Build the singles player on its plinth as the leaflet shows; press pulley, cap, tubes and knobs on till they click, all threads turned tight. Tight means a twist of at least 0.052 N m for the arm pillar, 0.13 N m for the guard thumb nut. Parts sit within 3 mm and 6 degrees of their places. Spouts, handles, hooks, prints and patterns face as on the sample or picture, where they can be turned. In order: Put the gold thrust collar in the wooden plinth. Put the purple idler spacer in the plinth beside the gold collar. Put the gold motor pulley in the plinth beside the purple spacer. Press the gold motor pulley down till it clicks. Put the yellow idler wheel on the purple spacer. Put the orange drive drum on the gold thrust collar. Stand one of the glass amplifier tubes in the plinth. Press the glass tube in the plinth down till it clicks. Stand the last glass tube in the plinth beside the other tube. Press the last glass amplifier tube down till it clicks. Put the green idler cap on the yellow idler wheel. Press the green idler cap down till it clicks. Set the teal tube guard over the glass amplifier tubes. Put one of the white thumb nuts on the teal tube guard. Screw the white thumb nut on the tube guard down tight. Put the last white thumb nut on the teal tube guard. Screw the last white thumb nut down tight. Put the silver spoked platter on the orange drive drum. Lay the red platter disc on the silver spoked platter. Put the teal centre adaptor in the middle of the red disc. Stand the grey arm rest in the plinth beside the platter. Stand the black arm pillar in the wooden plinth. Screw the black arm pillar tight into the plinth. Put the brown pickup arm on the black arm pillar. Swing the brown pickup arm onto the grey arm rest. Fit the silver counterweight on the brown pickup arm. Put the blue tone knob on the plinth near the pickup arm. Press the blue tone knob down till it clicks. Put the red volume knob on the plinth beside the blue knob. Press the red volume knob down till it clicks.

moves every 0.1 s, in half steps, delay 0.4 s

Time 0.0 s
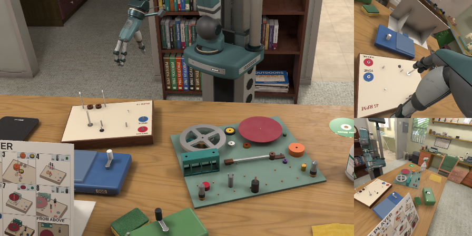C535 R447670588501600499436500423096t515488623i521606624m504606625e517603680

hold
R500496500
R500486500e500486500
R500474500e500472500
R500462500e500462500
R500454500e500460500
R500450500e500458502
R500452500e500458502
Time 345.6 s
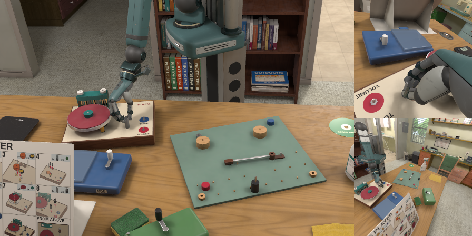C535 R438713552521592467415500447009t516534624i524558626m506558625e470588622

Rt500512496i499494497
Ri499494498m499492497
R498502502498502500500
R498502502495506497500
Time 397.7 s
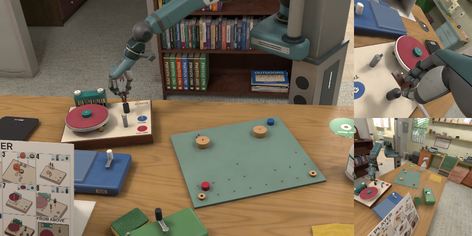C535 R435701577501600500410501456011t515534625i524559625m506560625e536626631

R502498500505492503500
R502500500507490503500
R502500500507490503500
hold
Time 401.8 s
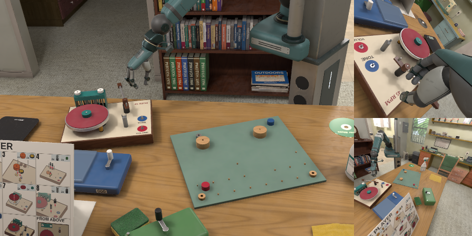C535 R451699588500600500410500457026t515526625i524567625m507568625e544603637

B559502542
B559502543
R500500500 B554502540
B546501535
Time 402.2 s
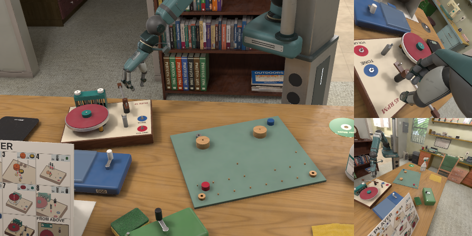C535 R446699585500600500413500451026t515526625i524567625m507568625e536603641

B534501525
B520500516
R500498502
R502498502
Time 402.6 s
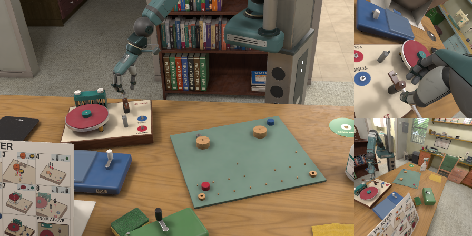C535 R438699579500600500420500440026t515526625i524567625m507568625e520603646

hold
hold
hold
R491502506495502505500t500493500i500507500m500507500 B500500500
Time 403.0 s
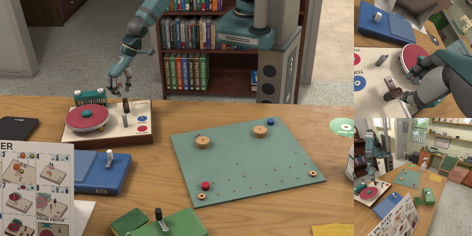C535 R435699577500600500423500436026t515526625i524567625m507568625e513603648

R480504512490504512500
R469508520486504519500
R464510526482506524500
R464518526480506524500
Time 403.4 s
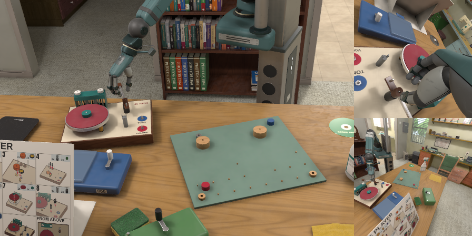C535 R435699577500600500423500436026t515526625i524567625m507568625e514603648

R470526522484506522500
R485536515491504514500
R502538510
R516524509
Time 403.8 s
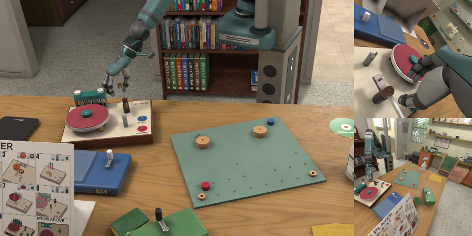C535 R429700580487599490422484439040t515520625i524574625m507574625e512602650

R526508509500498500500
R532498506
R533500502500498500500
R532500496500496500500
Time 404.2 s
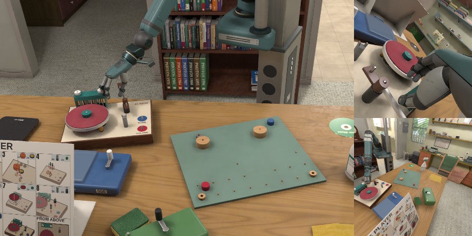C535 R425708584477596483423471443040t515519625i524574625m507574625e510606650

R531500494500496500500
R530500488500496500500
R527498482500494500500
R526500478502494500500
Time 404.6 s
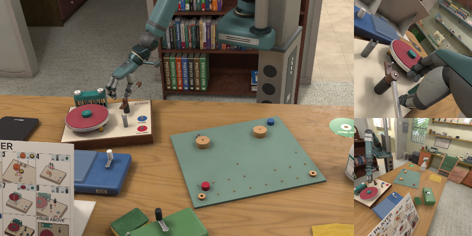C535 R431708585477596482424470442040t515519625i524574625m507574625e511603651

R524502477500494498500
R519502474500496498500
R514500469500494500500
R512502467500494500500t500500499
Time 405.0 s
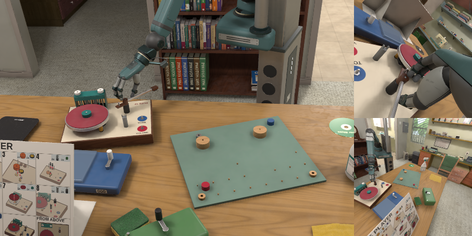C535 R437708582477595481426470440040t515519625i524575625m507574625e514601649

R506500468500496500500
R500498469500496500500
R498500470
R494500473500498500500
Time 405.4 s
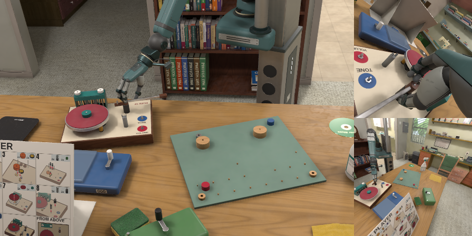C535 R441708577478596481428471437040t515519625i524574625m506575625e516601647

R491498477
R490498482
R489500484
R489500486500500500500
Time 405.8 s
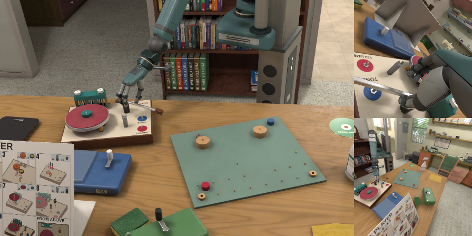C535 R442708570479596480430471435040t515519624i524574625m506575625e516604644

R490498490
R492500491
R491500494
R491500494
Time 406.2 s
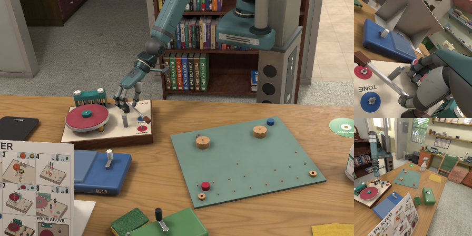C535 R439708566479596480431471434040t515519624i524574625m506575625e515607643

R493496495
R498484498
R503474504t500504500i500495500m500495500
R501470514505502495500
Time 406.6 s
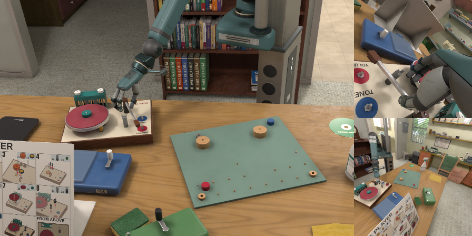C535 R437708563479596480431471434040t515519624i524574625m506575625e514609642

R497472525510502490500i500495500m500495500
R493482536515504483500t500503501i500497500m500496500
R492492542518506478500t500503500
R493498544518506478500t500499500m500499500
